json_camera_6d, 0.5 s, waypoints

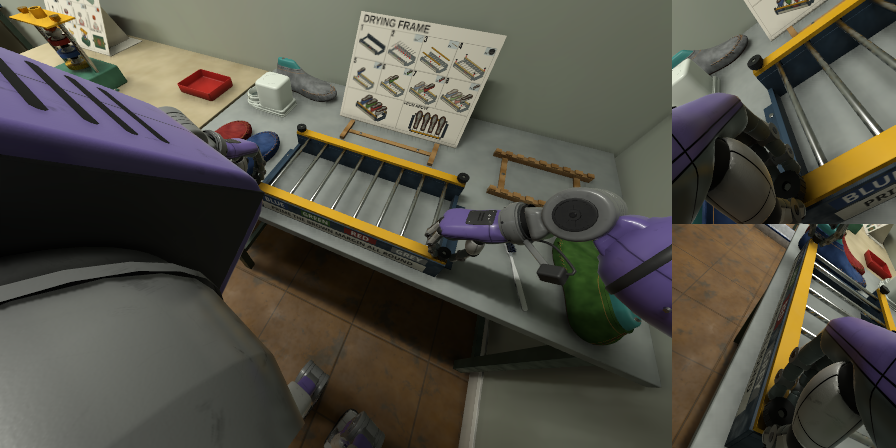R 221 58 498, 1 54 84, -85 -44 29, 19, tips 14 27 124, 24 62 125, 6 62 125, -10 41 61. L -205 -112 608, 0 55 84, -37 78 -51, 19, tips 15 -29 124, 24 -64 126, 6 -63 125, -10 -41 60. Base. Head 40 57. Camera 541, 0 -54 -84
{"right": {"position": [0.221, 0.058, 0.498], "rotation": [-0.528, 0.714, -0.459, -0.849, -0.440, 0.293], "gripper": 0.019, "thumb": [0.014, 0.027, 0.124], "index": [0.024, 0.062, 0.125], "middle": [0.006, 0.062, 0.125], "ring": [-0.010, 0.041, 0.061]}, "left": {"position": [-0.205, -0.112, 0.608], "rotation": [0.928, 0.314, -0.201, -0.373, 0.776, -0.509], "gripper": 0.019, "thumb": [0.015, -0.029, 0.124], "index": [0.024, -0.064, 0.126], "middle": [0.006, -0.063, 0.125], "ring": [-0.010, -0.041, 0.060]}, "base": [0.000, 0.000, 0.000], "head": [0.701, 1.001]}

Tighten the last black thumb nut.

{"right": {"position": [0.221, 0.059, 0.498], "rotation": [-0.973, 0.196, -0.122, -0.231, -0.817, 0.529], "gripper": 0.005, "thumb": [0.016, 0.039, 0.121], "index": [0.023, 0.057, 0.123], "middle": [0.006, 0.055, 0.122], "ring": [-0.010, 0.041, 0.057]}, "left": {"position": [-0.205, -0.111, 0.607], "rotation": [0.451, 0.752, -0.481, -0.892, 0.378, -0.247], "gripper": 0.004, "thumb": [0.015, -0.043, 0.121], "index": [0.023, -0.056, 0.124], "middle": [0.006, -0.058, 0.123], "ring": [-0.010, -0.042, 0.057]}, "base": [0.000, 0.000, 0.000], "head": [0.701, 1.001]}
